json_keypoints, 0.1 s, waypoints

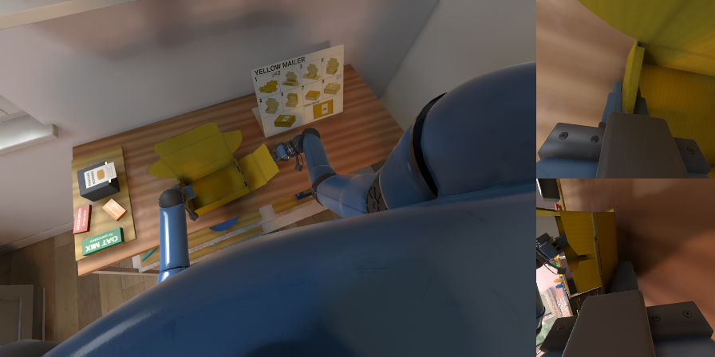R 498 -209 39, 12 81 -57, 17 -58 -80, 0. L 522 140 24, 46 -4 -89, 1 -100 5, 14. Base. Camera 84 -27 892, 37 -17 -91, -43 -90 0
{"right": {"points": [483.5, -306.4, 107.1, 496.3, -202.8, 47.1, 499.8, -214.4, 31.2]}, "left": {"points": [467.0, 145.5, 130.6, 522.2, 123.3, 25.0, 521.9, 157.1, 23.2]}, "base": [0.0, 0.0, 0.000]}

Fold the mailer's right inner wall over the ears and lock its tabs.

{"right": {"points": [482.8, -285.7, 121.2, 493.4, -172.6, 72.3, 503.4, -209.5, 26.0]}, "left": {"points": [465.8, 141.1, 128.1, 522.5, 122.1, 22.8, 522.2, 154.9, 21.9]}, "base": [0.0, -0.1, 0.000]}
